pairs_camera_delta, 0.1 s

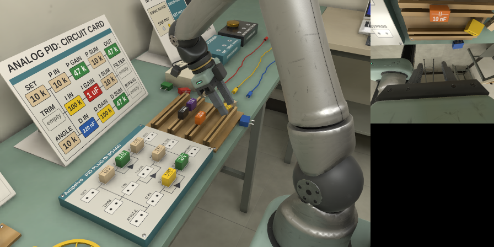R 112 -50 937, 52 79 32, 38 -55 75, 48. Camera 587, 0 -82 -58

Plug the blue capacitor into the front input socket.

position x=+38 y=-9 z=+53 rotation rx=-2.5 ry=+1.8 rz=-6.0
